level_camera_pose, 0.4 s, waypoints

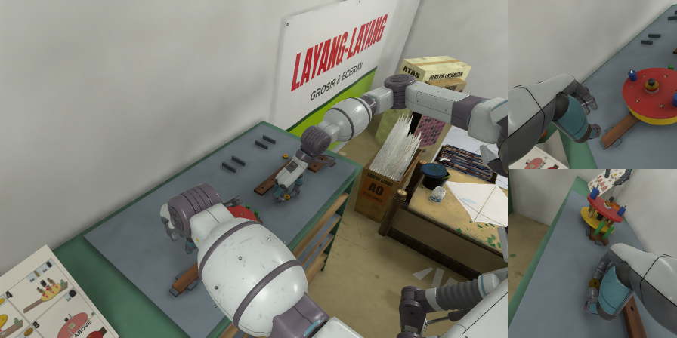R 180 847 882, 0 100 0, -85 0 -53, 9, tips 24 36 133, 27 77 134, 8 54 85. L -135 675 531, 1 100 -1, 64 -1 -77, 34, tips 21 -31 153, 34 -85 154, 9 -86 154. Base. Camera 1677, 4 63 78, 100 -7 0
R545712471500600500415500447009t500500500i500500500m500500500 L466669383501600499564499423034t500500500i500500500m500500500 B500500500

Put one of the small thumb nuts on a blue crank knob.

R545703470501600500415500447000t501504499i501496499m500500495
